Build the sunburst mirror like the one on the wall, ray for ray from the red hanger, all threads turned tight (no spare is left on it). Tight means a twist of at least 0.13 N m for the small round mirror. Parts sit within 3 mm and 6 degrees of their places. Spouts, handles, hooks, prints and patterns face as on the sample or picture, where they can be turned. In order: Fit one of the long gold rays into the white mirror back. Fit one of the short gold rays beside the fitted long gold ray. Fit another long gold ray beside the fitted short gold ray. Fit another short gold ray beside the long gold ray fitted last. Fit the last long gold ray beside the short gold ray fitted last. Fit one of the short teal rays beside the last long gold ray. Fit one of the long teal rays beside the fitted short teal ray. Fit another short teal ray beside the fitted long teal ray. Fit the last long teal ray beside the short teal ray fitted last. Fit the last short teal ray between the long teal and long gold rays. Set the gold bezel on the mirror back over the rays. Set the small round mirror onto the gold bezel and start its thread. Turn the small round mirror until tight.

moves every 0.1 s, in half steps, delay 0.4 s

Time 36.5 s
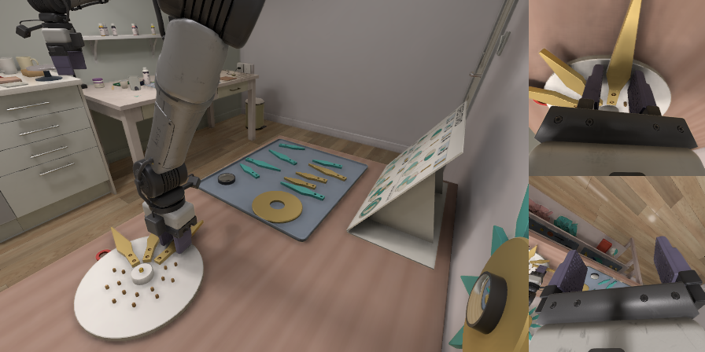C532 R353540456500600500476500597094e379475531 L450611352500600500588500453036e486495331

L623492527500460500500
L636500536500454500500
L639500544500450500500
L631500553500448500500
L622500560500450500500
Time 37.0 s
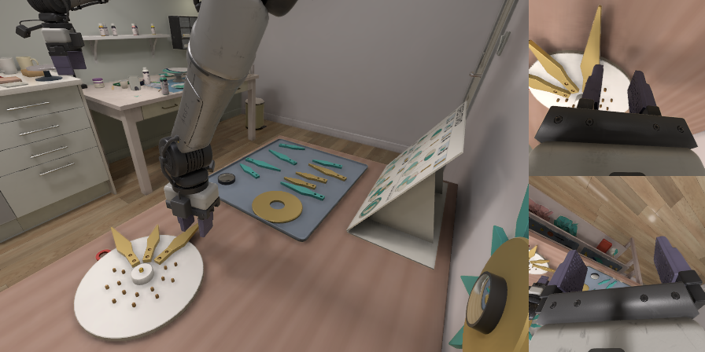C532 R353540456500600500476500597094e379475531 L466602356500600500595500470036e496487326

L612502570500450500500e550516519
L603502583500450500500
L592500593500450500500
L584500604502450500500
L572502614500450500500
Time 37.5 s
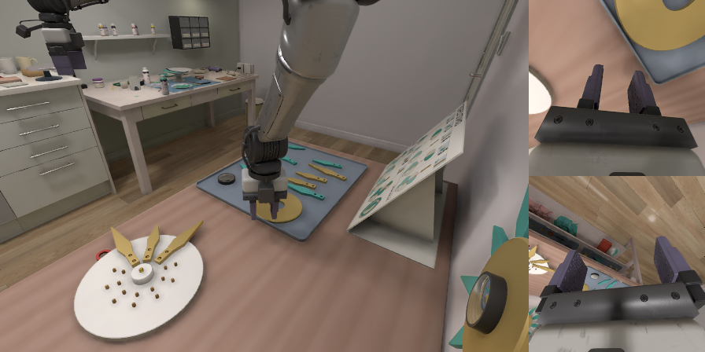C532 R353540456500600500476500597094e379475531 L502602369500600500599500516036e516487327

L564502625500450500500
L554508633500450500500
L550516636500450500500
L539526626500456500500e548558600
L529530602500466500500
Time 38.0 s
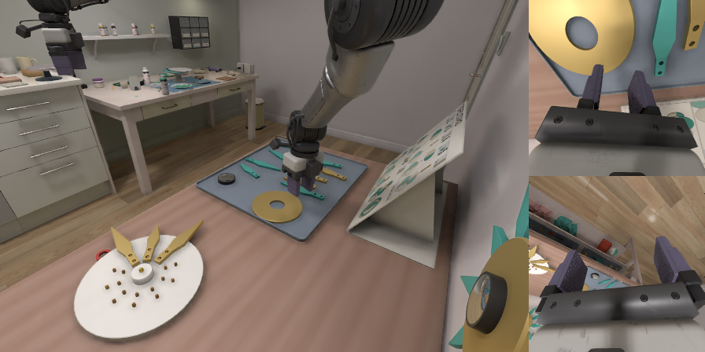C532 R353540456500600500476500597094e379475531 L525602397500600500581500559036e530497338

L517528568500478500500
L510518534500488498500
L503508509
L500502500
hold
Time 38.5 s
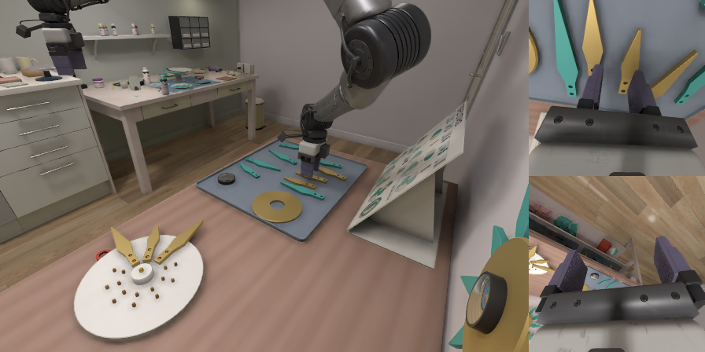C532 R353540456500600500476500597094e379475531 L536608430499600500551501586036e545512363

hold
hold
L500504498500502500500
L500510498
L500516498
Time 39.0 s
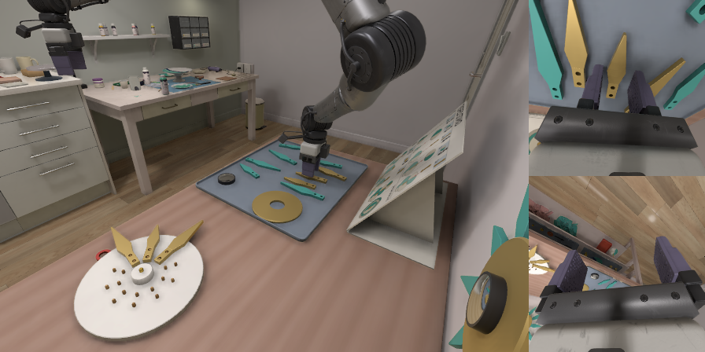C532 R353540456500600500476500597094e379475531 L537610433500600500549500587036e546514368

L500520500
L500518500
L500512500
L500506500
hold
hold
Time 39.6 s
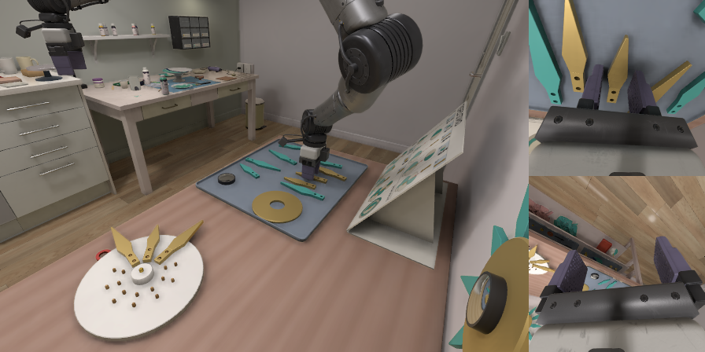C532 R353540456500600500476500597094e379475531 L537613432500600499549500587036e546515369

L500500500500502500464
hold
hold
hold
hold
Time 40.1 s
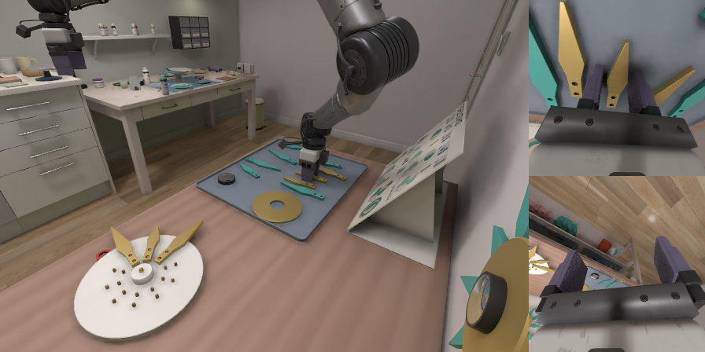C532 R353540456500600500476500597094e379475531 L537615432500600500549500587036e545516370

hold
hold
hold
hold
hold
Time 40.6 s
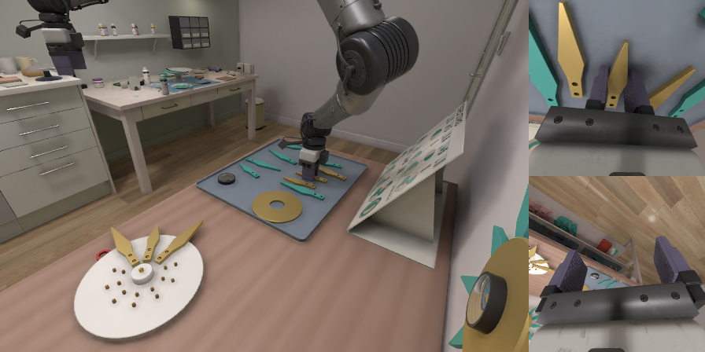C532 R353540456500600500476500597094e379475531 L537615432500600500550500587024e545516370

L502494500
L500484500
L496466497
L487450496502504500500
L462450487500518500500
L429462478500534502500e453502455
L390480465500550502500
L370492451500562500500
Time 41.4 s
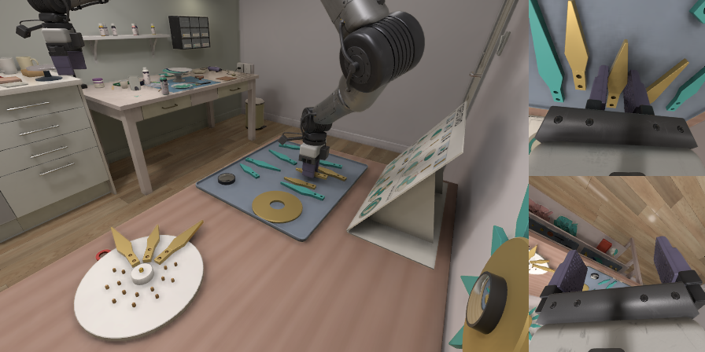C532 R353540456500600500476500597094e379475531 L536609432500600500550500586024e546515368

L365498444500568498500
L368500439500570500500
L378500430500570500500
L388500420500570500500
L402500410500570500500e414460445
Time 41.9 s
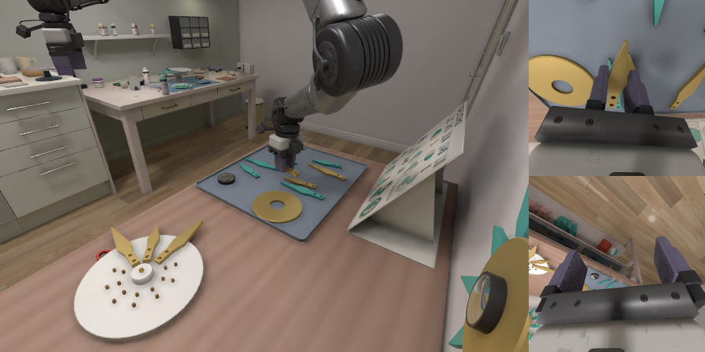C532 R353540456500600500476500597094e379475531 L511602423500600500582500557024e532515356

L413500402500570500500
L423500391500570500500
L435500381500570500500
L447500371500570500500
L456502367500570500500
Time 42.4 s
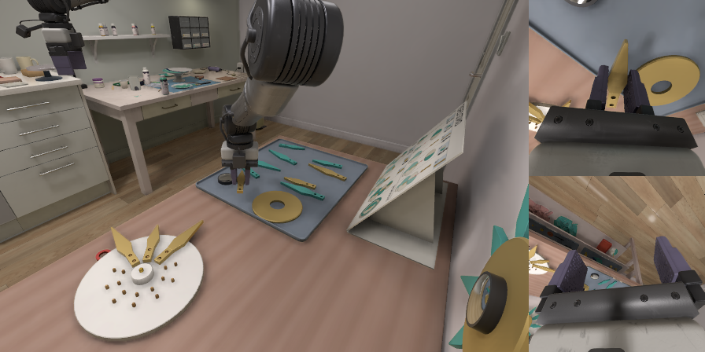C532 R353540456500600500476500597094e379475531 L480602401500600500600500495024e506509341

L465508360500568500500
L471516361500566500500
L478524381500558502500
L485528410500544502500
L492524450498526500500
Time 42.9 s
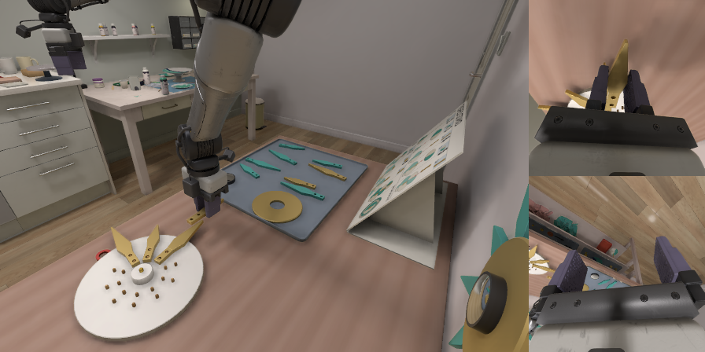C532 R353540456500600500476500597094e379475531 L465603367500600500576500435024e495493329

L496514479
L499506496500504500500
hold
hold
hold
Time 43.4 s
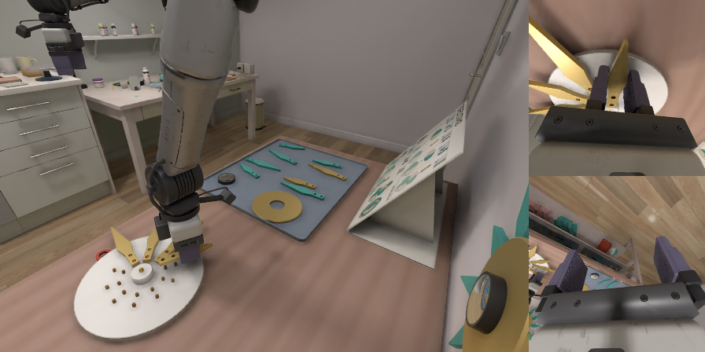C532 R353540456500600500476500597094e379475531 L460609342500600500544500410024e488487326

hold
L504502503
L505504505500498500500
L503508505
L500512502
L498514500
L500514500
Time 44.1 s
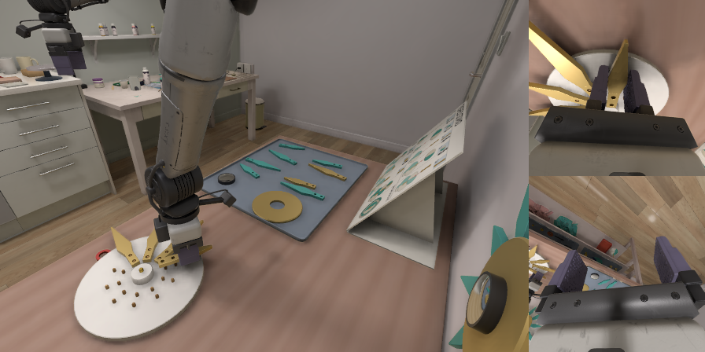C532 R353540456500600500476500597094e379475531 L460609342500600500543500410024e488488326

L500510500
hold
L500502500
hold
hold
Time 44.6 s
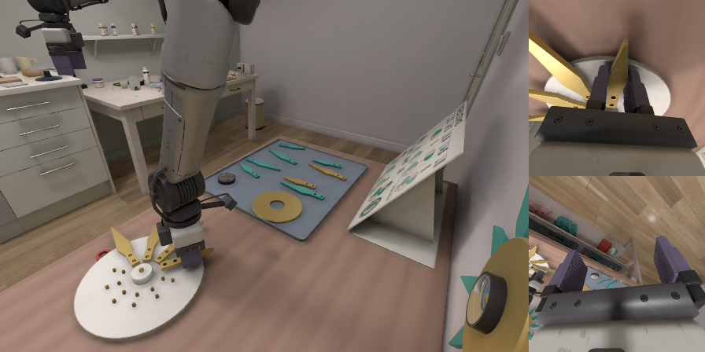C532 R353540456500600500476500597094e379475531 L461612343500600500544500410024e487490328

L500500500500500500510
L500500500500500500508
hold
hold
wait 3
L500492500
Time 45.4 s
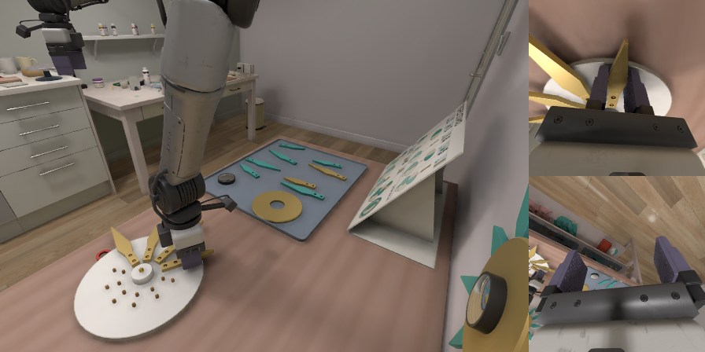C532 R353540456500600500476500597094e379475531 L461613343500600500544500410026e486491328

L502484500
L504466499500498500500
L514454502500496500500
L543458509500484500500
L578472519500472500508
L615486530500460500500
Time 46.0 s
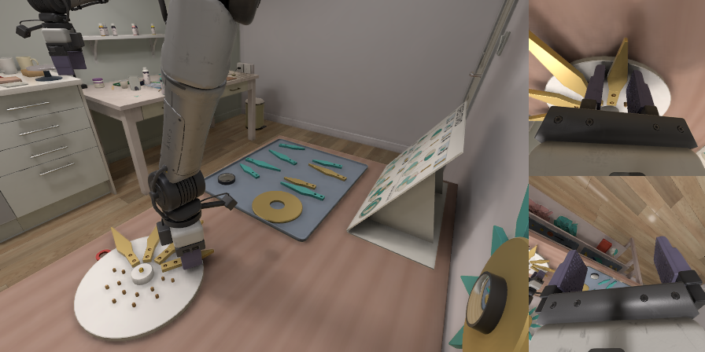C532 R353540456500600500476500597094e379475531 L461611343500600500544500410032e487489327

L636496538500450500500
L642500545502446500500
L637500550502446500500
L630500559500444500500
L625500566500444500500
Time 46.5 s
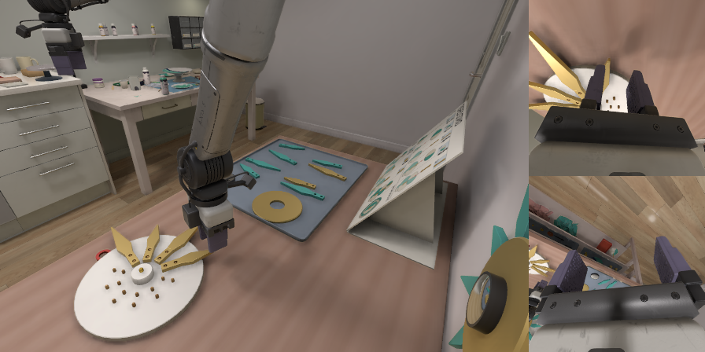C532 R353540456500600500476500597094e379475531 L477602347500600499561500421032e501482323

L615502575500444500500
L607502583500444500500e550528529
L595500596500444500500
L584500604500446500500
L576500613500444498500
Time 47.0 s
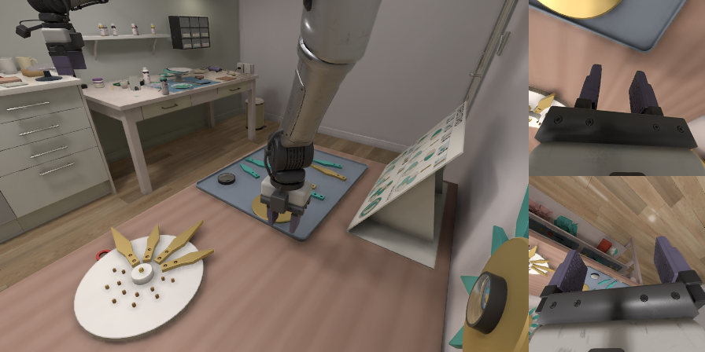C532 R353540456500600500476500597094e379475531 L514602361500600500592500462040e520482327

L568500621500444500500
L559502630500446500500
L552504637500446500500
L543512641500446500500
L537520640502448500500
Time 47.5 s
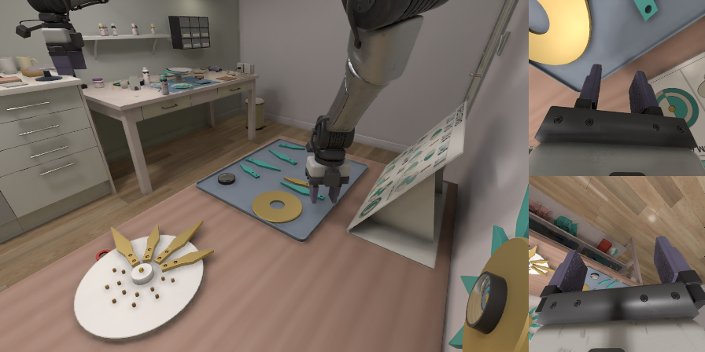C532 R353540456500600500476500597094e379475531 L539602388500600500599500513040e535492338

L528528620502456500500e541544604
L521530591500466500500e524536585
L512522551500482500500
L504512521500494498500
L501506504500498498500
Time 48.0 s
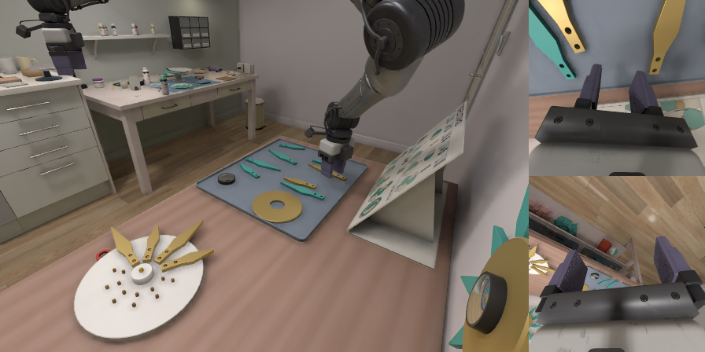C532 R353540456500600500476500597094e379475531 L552605425500600500580500560040e553505364

hold
L500500500
hold
hold
hold
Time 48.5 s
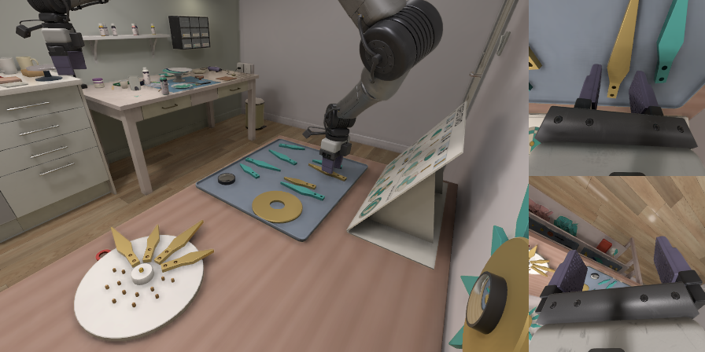C532 R353540456500600500476500597094e379475531 L555610439500600500568500573040e557511377

L500504500
L500510500
L498516500500502500500
L498520500
L500516500
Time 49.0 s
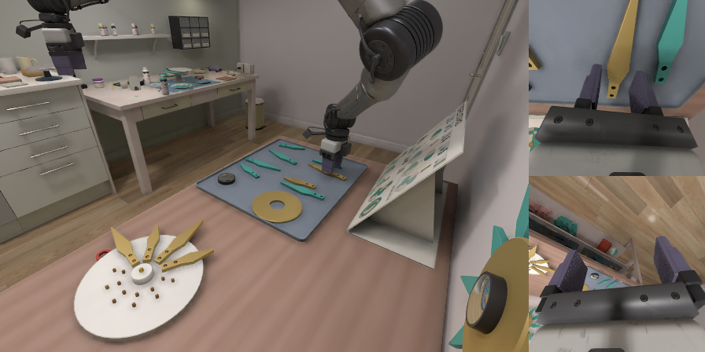C532 R353540456500600500476500597094e379475531 L556610439500600500568500573040e557511377

L502510500
L500506498
hold
L500500500
L502500500500500500460
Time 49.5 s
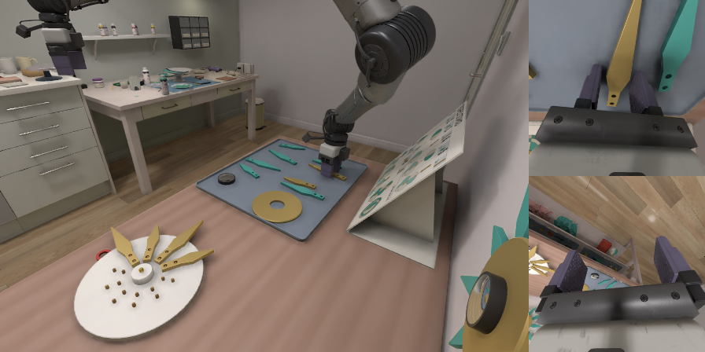C532 R353540456500600500476500597094e379475531 L555614439500600500569500572040e556512379

hold
hold
hold
hold
hold
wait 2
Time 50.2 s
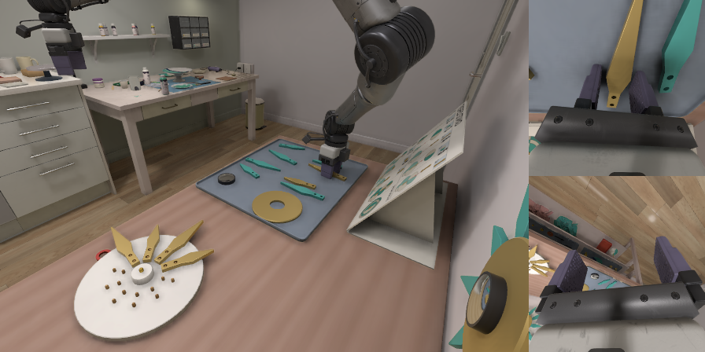C532 R353540456500600500476500597094e379475531 L555615439500600500569500572036e555513379

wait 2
L500492500
L498484500
L496466497500498500500
L489452496500492500500
L462450487500474502500
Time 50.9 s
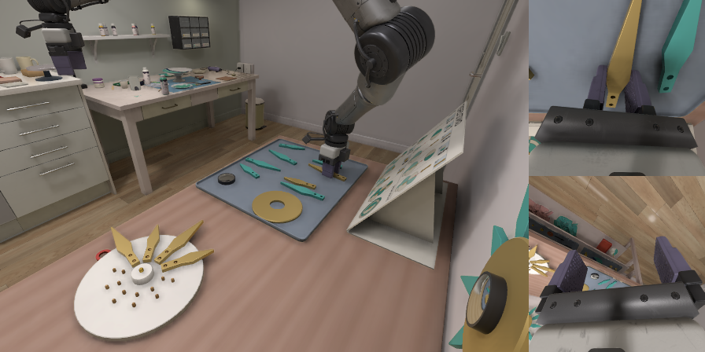C532 R353540456500600500476500597094e379475531 L556615439500600500569500572027e555513379

L429462478500452502500
L396478466500430500500e491492472
L372492456500414500500e483504479
L363500448500408500500e484508487
L368500443500406500500e485510495
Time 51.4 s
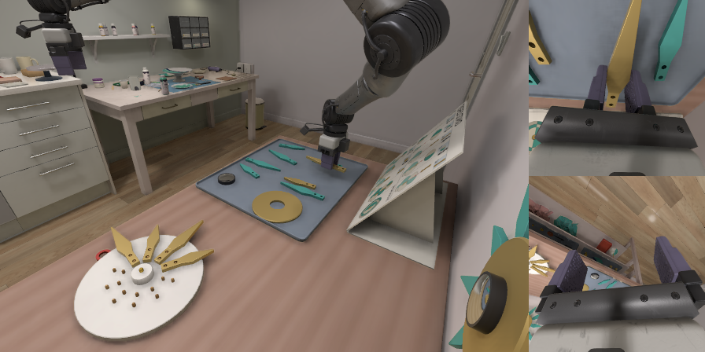C532 R353540456500600500476500597094e379475531 L552605437500600500562500578027e558508374

L373500438500404502500e486514502
L379500435500404502500
L387500426500406500500
L396500419500406500500
L406500411498404500500
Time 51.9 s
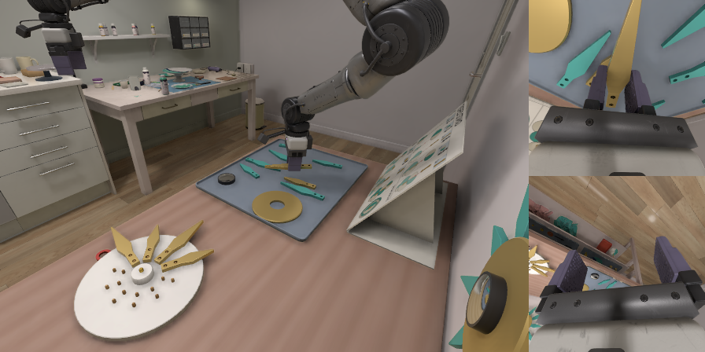C532 R353540456500600500476500597094e379475531 L518602425501600500487500599027e554508369

L417500405498404500500e483520515
L425500394500406502500
L433500385500406502500
L444500379500404500500
L451500374498404500500
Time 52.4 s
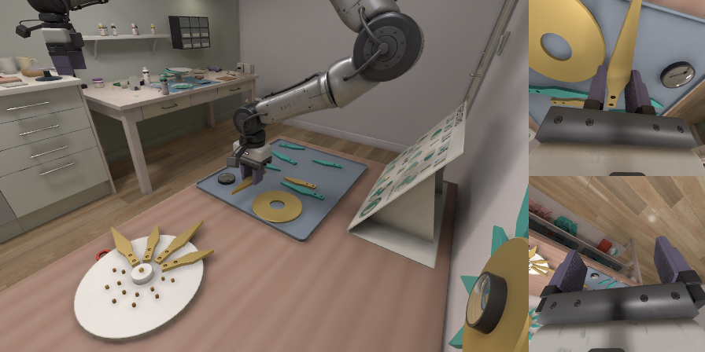C532 R353540456500600500476500597094e379475531 L488602404500600500413500550027e551514373

L458500367498406500500e460530509
L465502362498406500500e451530500
L470508357498406500500e440532498
L475518362500410500500e426532493
L482526383498426500500e427526487
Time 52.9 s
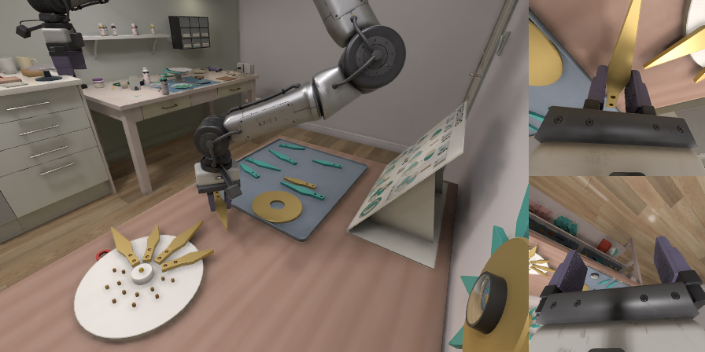C532 R353540456500600500476500597094e379475531 L471602372500600500408500461027e544520377

L487530410498444500500
L493524448498468500500
L498512477498486500500
L501506494
hold
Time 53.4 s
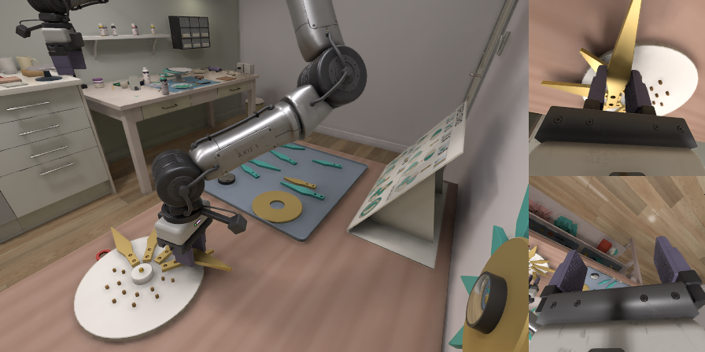C532 R353540456500600500476500597094e379475531 L463606335499600501468501405027e527528376

hold
hold
hold
L502504500500502500500
L502508500
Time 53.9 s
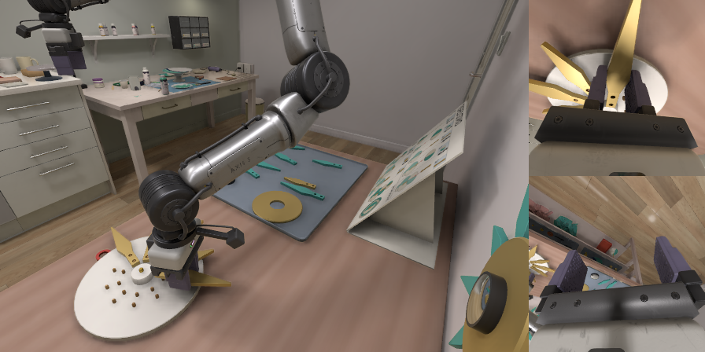C532 R353540456500600500476500597094e379475531 L462609328499600500484500401027e521530375

L500512500
L500514500
L500514500
L500510500
hold
L500502500
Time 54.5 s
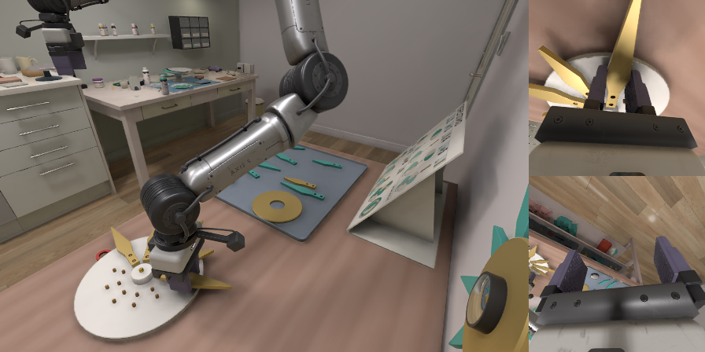C532 R353540456500600500476500597094e379475531 L462611328499600500483500401027e520530375

hold
hold
L500500500500500500510
L500500500500500500509
hold
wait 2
